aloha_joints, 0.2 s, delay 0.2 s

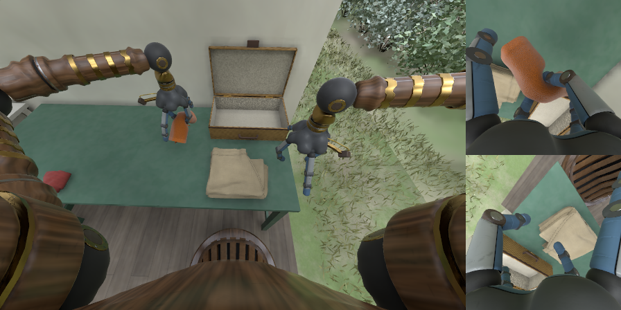R joints 67 106 -93 143 97 -75 -15, 438 -245 1037, 1 0 -100, 1 100 0, 77, tips 0 -48 179, 146 0 158, 0 49 179, -146 0 157. L joints 52 96 -93 110 92 -87 -52, 652 257 1028, 2 5 -100, 34 94 5, 12, tips 0 10 178, 116 0 177, -4 -22 180, -116 0 177. Torso joints 320. Base. Head 0 56. Camera 107 0 1552, 55 0 -83, 1 -100 0
[0.915, 1.681, -1.622, 1.926, 1.607, -1.510, -0.906, 0.06, 0.000, 0.010, 0.178, 0.116, 0.000, 0.177, -0.004, -0.022, 0.180, -0.116, 0.000, 0.177, 1.173, 1.854, -1.624, 2.500, 1.691, -1.308, -0.258, 0.40, 0.000, -0.048, 0.179, 0.146, 0.000, 0.158, 0.000, 0.049, 0.179, -0.146, 0.000, 0.157, 0.320, 0.000, 0.000, 0.000, 0.005, 0.979]

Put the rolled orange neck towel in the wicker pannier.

[0.788, 1.701, -1.623, 1.828, 1.606, -1.518, -1.083, 0.00, 0.000, 0.003, 0.175, 0.116, 0.000, 0.177, 0.000, -0.010, 0.174, -0.116, 0.000, 0.177, 1.175, 1.855, -1.621, 2.501, 1.694, -1.308, -0.259, 0.40, 0.000, -0.048, 0.179, 0.145, 0.000, 0.158, 0.000, 0.049, 0.179, -0.145, 0.000, 0.158, 0.320, 0.000, 0.000, 0.000, 0.005, 0.979]
